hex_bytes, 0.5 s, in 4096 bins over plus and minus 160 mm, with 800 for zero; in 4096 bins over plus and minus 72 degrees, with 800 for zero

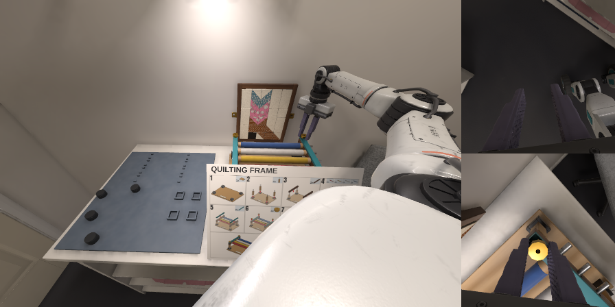R 343 397 602, 0 100 1, 58 1 -81, 27. L -433 355 -147, 0 100 0, 78 0 62, 37. Base. Head -43 40. Camera 557, 0 64 77, 100 0 0

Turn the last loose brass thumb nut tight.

7F87FB8017FA7F4E95FFF800800800800800800B53800800800800800
